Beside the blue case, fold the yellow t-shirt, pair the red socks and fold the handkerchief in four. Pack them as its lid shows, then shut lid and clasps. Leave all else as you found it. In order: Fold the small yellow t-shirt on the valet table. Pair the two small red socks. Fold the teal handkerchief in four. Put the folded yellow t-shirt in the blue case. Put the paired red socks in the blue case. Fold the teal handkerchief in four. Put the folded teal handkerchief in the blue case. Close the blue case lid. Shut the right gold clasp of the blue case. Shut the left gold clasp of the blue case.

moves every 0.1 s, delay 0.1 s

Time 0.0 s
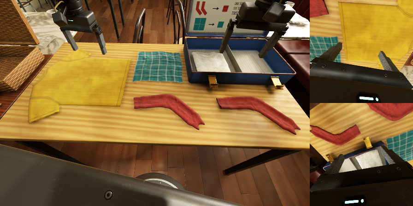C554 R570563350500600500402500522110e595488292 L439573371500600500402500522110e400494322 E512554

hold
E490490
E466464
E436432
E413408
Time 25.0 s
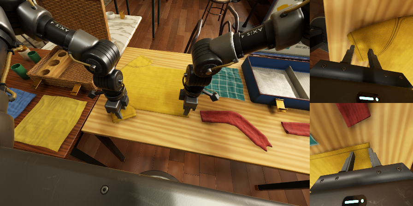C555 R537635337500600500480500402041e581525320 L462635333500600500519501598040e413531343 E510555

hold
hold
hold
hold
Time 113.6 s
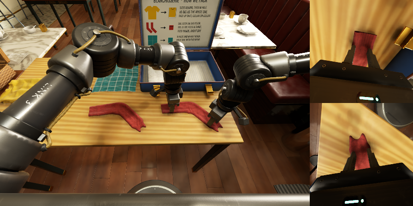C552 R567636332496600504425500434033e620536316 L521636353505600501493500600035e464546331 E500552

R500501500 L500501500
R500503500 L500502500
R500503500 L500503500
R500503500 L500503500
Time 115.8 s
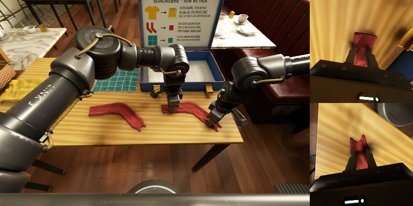C552 R567639333497600504425500434026e620538317 L522639353505600501493500600025e465547332 E500552

R501503500
hold
R500503500500500500497
R500503501500500500490
hold
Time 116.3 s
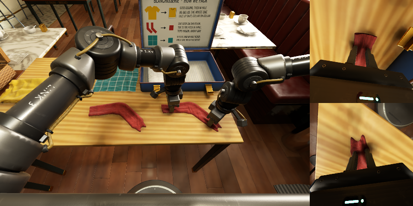C552 R567639333497600504425500434023e620538317 L522639353505600501493500600025e465548332 E500552

R501503500500500500509
L500504500
hold
hold
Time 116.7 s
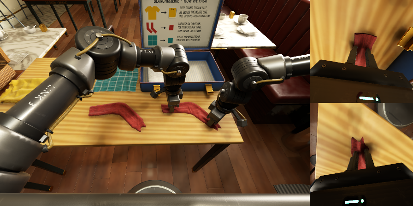C552 R567639333497600505425501433025e620538317 L522639353505600501493499600025e465548332 E500552

R500502501499501500496 L499503501500500500496
hold
R501503500500500500500
R501503500
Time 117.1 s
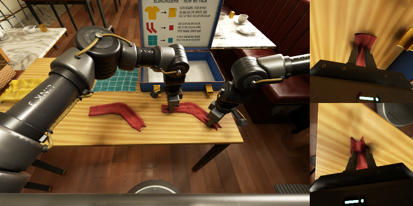C552 R567639333497600504425500434025e620538317 L521639353505600501493499600021e465547332 E500552

R501503500500500500496 L500503500500500500495
hold
R500503500500500500495 L500504501500500500496
hold
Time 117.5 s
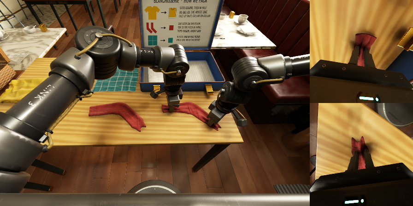C552 R567639333497600504425500434013e620538317 L521639353505600501493499600013e465548332 E500552

R500503500500500500496 L500503500500500500496
hold
R501503500500500500495 L500503501500500500495
hold
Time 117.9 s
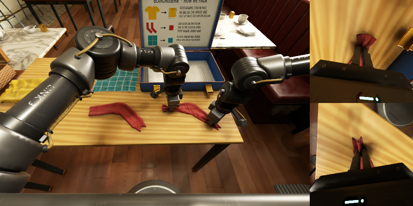C552 R567639333497600504425501434008e620538317 L522639353505600501493499600008e465548332 E500552

hold
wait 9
R500495500499500500500 L499496500
R500487499 L499488499
R499481499 L498482499499499500500
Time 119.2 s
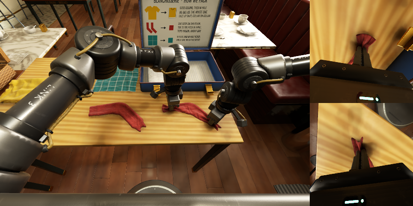C552 R567638332497600504425500434003e620538317 L521638353505600501493499600003e465547332 E500552

R498480497 L498480498
R496482497499499500500 L497482497
R496483497 L496483496
R496484498 L496484497
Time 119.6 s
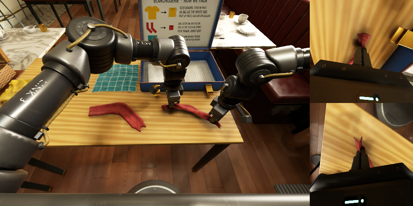C552 R566630332497600504425500434003e620533315 L521631353505600501492500600003e463542332 E500552

R494484497 L494484497
R491485496 L491485496e492483500
R487485496 L487485496e489479500
R481485497 L480485496e482480501
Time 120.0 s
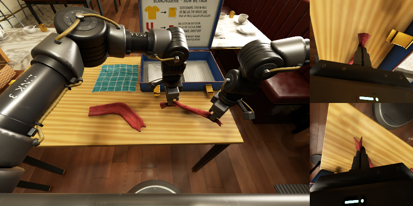C552 R564624330497600503425500433003e619528315 L518624351505600500492500600003e459537332 E500552

R476486497 L475485496
R471486498e476485510 L469486496
R467487498e471487512 L466488496
R466490498e469488512 L465490497
